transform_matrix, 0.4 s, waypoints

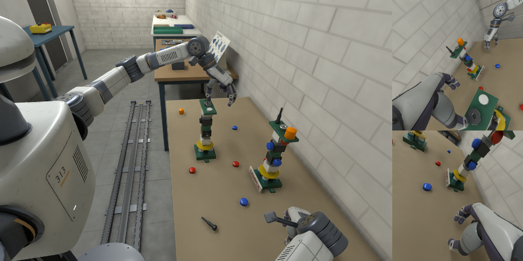R 705 -99 47, 0 0 -100, 50 86 0, 44, tips 15 17 124, 24 76 125, 6 76 126, -10 40 66, -22 39 60. L 579 341 289, 0 -3 -100, -86 51 -1, 74, tips 13 -1 124, 24 -90 125, 7 -90 125, -10 -40 66, -21 -39 59. Base. Camera 354 -366 669, 15 80 -59, 99 -16 3
right matrix: -0.864 0.504 -0.003 0.705 0.504 0.864 -0.001 -0.099 0.002 -0.003 -1.000 0.047; gripper: 0.044; thumb: 0.015 0.017 0.124; index: 0.024 0.076 0.125; middle: 0.006 0.076 0.126; ring: -0.010 0.040 0.066; little: -0.022 0.039 0.060
left matrix: -0.508 -0.861 -0.003 0.579 -0.861 0.508 -0.027 0.341 0.025 -0.011 -1.000 0.289; gripper: 0.074; thumb: 0.013 -0.001 0.124; index: 0.024 -0.090 0.125; middle: 0.007 -0.090 0.125; ring: -0.010 -0.040 0.066; little: -0.021 -0.039 0.059
base: 0.000 0.000 0.000

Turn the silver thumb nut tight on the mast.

right matrix: -0.864 0.504 -0.002 0.705 0.504 0.864 -0.001 -0.099 0.002 -0.002 -1.000 0.047; little: -0.021 0.039 0.060
left matrix: -0.509 -0.861 0.000 0.580 -0.861 0.509 -0.025 0.314 0.021 -0.013 -1.000 0.289; gripper: 0.070; thumb: 0.015 -0.004 0.125; middle: 0.007 -0.090 0.126; ring: -0.010 -0.040 0.065
